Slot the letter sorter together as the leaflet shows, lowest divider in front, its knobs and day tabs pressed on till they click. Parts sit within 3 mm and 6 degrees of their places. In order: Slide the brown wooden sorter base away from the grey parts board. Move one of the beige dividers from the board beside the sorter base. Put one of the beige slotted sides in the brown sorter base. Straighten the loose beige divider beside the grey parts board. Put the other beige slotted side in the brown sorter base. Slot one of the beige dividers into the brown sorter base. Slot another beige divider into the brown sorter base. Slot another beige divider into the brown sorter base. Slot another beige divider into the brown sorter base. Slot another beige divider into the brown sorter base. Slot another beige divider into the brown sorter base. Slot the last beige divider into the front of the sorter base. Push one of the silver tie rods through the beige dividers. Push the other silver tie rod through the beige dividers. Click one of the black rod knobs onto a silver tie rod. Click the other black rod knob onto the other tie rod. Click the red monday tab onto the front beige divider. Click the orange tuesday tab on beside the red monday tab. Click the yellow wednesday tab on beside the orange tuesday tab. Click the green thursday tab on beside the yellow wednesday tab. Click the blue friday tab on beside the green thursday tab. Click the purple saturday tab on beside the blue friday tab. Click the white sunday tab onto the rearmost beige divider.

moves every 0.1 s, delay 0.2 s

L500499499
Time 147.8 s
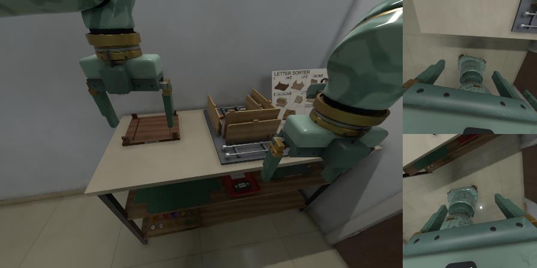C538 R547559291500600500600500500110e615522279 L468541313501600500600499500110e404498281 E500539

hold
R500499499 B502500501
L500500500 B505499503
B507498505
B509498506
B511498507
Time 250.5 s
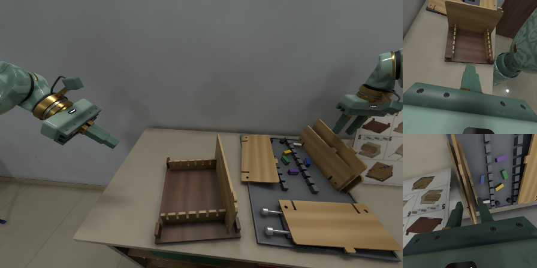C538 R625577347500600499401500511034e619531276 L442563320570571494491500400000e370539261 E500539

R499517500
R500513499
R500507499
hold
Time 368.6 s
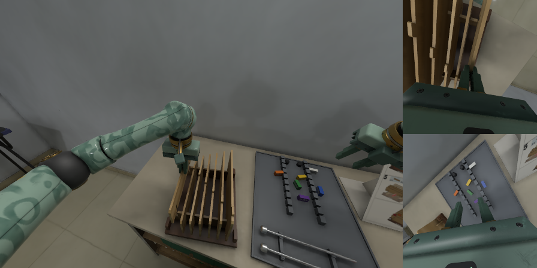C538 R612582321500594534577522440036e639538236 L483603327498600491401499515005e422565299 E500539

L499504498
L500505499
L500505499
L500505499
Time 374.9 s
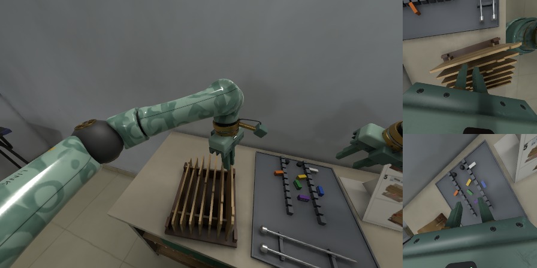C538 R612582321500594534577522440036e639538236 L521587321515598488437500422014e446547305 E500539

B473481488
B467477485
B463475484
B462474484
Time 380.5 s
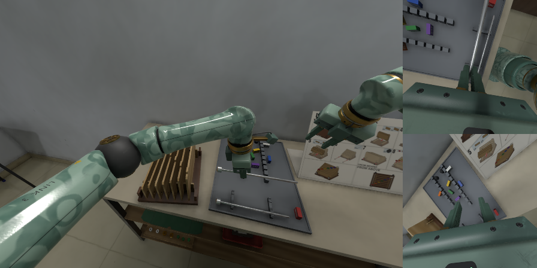C538 R596577337500594534577522440040e633534257 L534598323523597496480501402007e453554303 E500539

L436489512499496501500
L436494512499496501500
L435495512500496501500
L435495511500496500500
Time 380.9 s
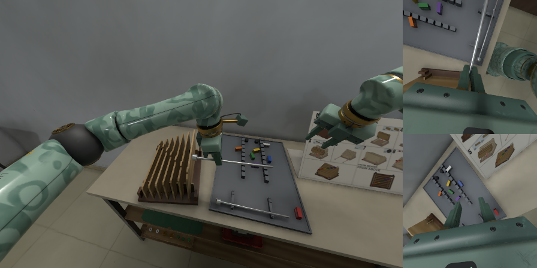C538 R596577337500594534577522440040e633534257 L511588327523597497485501401007e432549305 E500539

L434496510500495500500
L435498509499495501500
L435501507499496501500
L435503505499496501500e457504473
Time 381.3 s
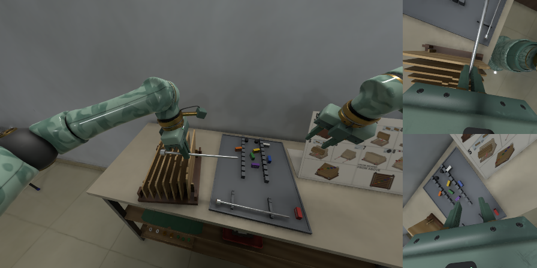C538 R596577337500594534577522440040e633534257 L484586332524597499491501400007e409549299 E500539

L433505504500496500500e459506470
L434507501500496500500e462505468
L436508499500496501500e466504467
L436511498500495501500
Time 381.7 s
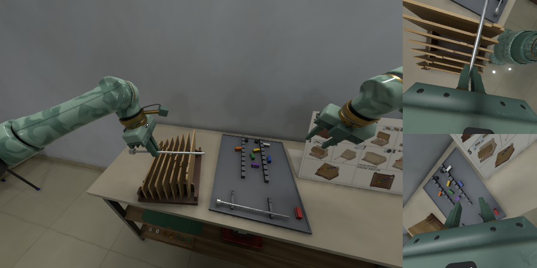C538 R596577337500594534577522440040e633534257 L457587334524597500497500400007e391550288 E500539

L437513496500495501500
L436515494500496501500
L438516493500496500500
L438517493500496500500
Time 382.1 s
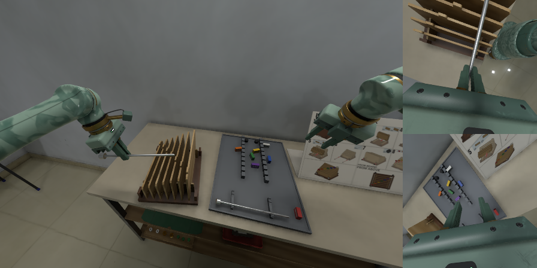C538 R596577337500594534577522440040e633534257 L428593333523597502504501400007e375552270 E500539

L438517492500496500500
L439517492500496501500
L440518492500496501500
L446519493500496501500
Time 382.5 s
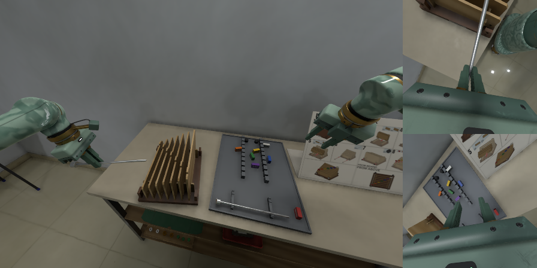C538 R596577337500594534577522440040e633534257 L405599330524597503509501400007e370552260 E500539

L454521494500497501500
L471519496500498501500
L486515498
L496508499
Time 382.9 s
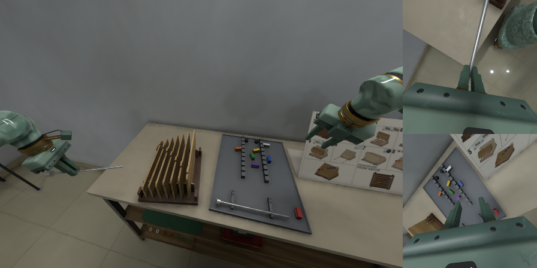C538 R596577337500594534577522440040e633534257 L383607327523597504514500401007e367551253 E500539

hold
hold
hold
L500499500
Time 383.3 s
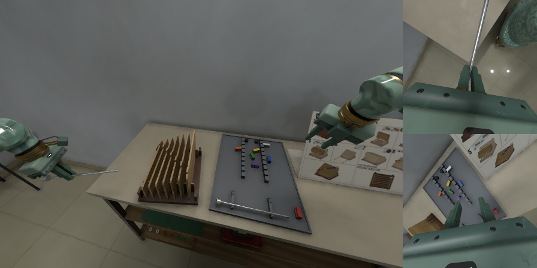C538 R596577337500594534577522440040e633534257 L379611327523597504515501401007e367552253 E500539

B501501499
B504505490
B509511474
B516519456
B521523446
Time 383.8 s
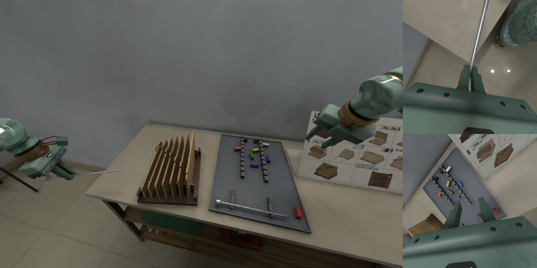C538 R596577337500594534577522440040e633534259 L379611327523597504515501401007e367552251 E500539

L500500501 B522525442
B519522449
B514516462
B507508480
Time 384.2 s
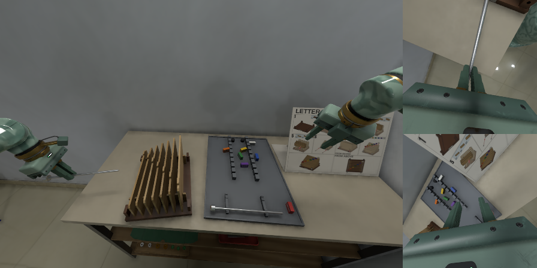C538 R596577337500594534577522440040e634534258 L379611327523597504514500401007e368552249 E500539

hold
hold
hold
hold
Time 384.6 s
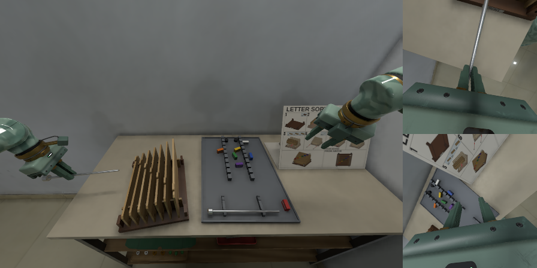C538 R596577337500594534577522440040e633534257 L379611327523597504515500401007e367552253 E500539

hold
hold
hold
hold
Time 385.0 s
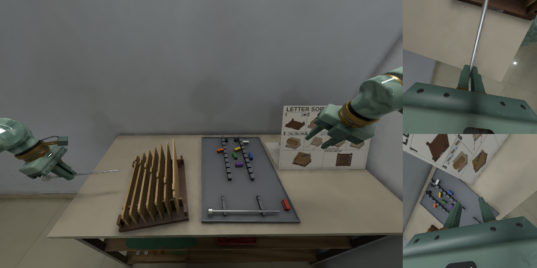C538 R596577337500594534577522440040e633534257 L379611327523597504515500401007e367552253 E500539

hold
L500499499
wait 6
L499504505
L498510511
L497518519500499500500
